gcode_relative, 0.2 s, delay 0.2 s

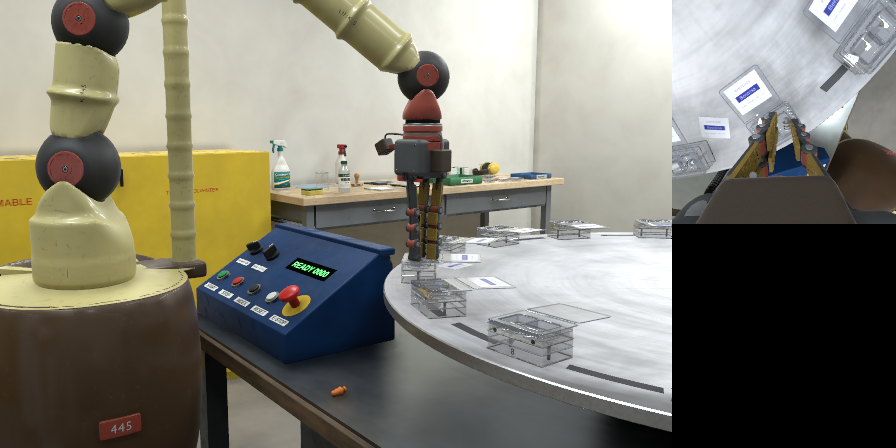R 316 477 207, 0 -1 -100, 27 -96 1, 20. Camera 1151 -231 407, -83 54 -15, 55 84 -1

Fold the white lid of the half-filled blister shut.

G91 G1 X4.9 Y7.8 Z2.1 A-1.3 B0.3 C-7.6 S60.3
